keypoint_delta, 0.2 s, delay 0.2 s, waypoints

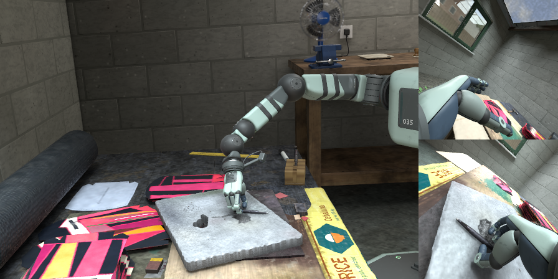R 63 543 1223, 21 97 -11, -32 -4 -95, 16, tips 14 19 91, 14 59 92, 5 36 62, -8 33 55. L 550 291 758, -98 0 19, 19 13 97, 81, tips 13 10 103, 18 -89 104, 3 -89 105, -11 -90 102. Camera 596, -2 26 97, 100 6 0

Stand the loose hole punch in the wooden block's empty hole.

R500506500499500496501500505t500500500i500500500m500500501r500500500 L500500500
